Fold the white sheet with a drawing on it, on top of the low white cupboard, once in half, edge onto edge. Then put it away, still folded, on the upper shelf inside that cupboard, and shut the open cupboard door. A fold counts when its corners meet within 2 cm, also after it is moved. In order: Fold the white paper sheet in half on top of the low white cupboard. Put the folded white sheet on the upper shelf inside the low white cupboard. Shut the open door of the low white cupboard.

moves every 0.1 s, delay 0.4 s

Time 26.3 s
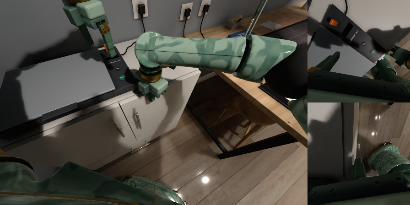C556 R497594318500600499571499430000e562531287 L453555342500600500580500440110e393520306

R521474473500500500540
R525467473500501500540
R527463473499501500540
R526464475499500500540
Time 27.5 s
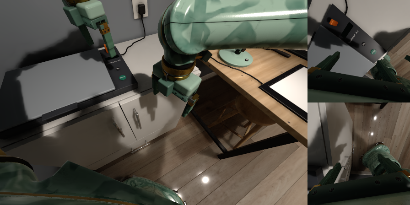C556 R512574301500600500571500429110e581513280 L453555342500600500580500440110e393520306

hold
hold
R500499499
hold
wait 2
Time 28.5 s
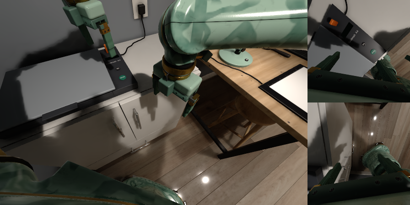C556 R512574301500600500571500429110e581513280 L453555342500600500580500440110e393520306

hold
hold
hold
hold
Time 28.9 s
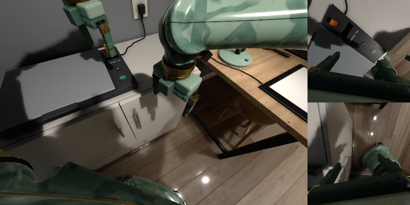C556 R512574301500600500571500429110e581513280 L453555342500600500580500440110e393520306

done
